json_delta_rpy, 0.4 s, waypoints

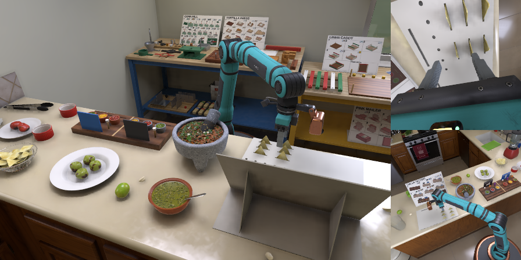R 434 592 110, 0 0 -100, -96 -27 0, 65. Base. Camera 1301 983 738, -60 -59 -54, -68 73 -5

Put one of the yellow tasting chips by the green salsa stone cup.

{"arm": {"position": {"x": -5.0, "y": 12.7, "z": -30.7}, "rotation": {"roll": 0.2, "pitch": 0.1, "yaw": 0.6}}, "base": {"forward": 0.0, "left": -0.1, "turn_left": 0.0}}
